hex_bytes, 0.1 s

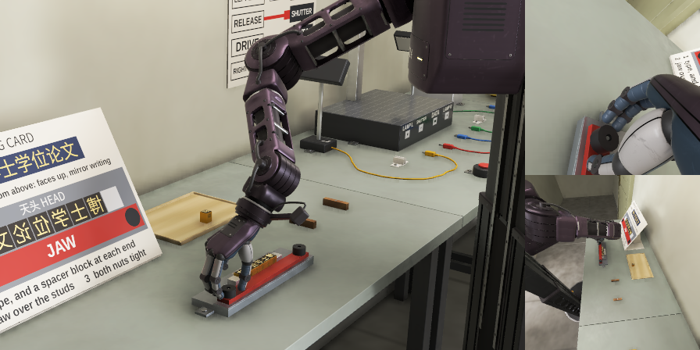R -38 609 1263, 0 100 1, -82 0 -58, 33, tips 13 16 105, 20 62 105, 5 62 105, -8 34 55, -18 33 50. Base. Camera 1448, 1 31 95, 100 -3 0

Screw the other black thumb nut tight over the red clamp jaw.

7FF8057FF7F9806734B177FF81F8008007E68078007E7800800800800800800800800800800
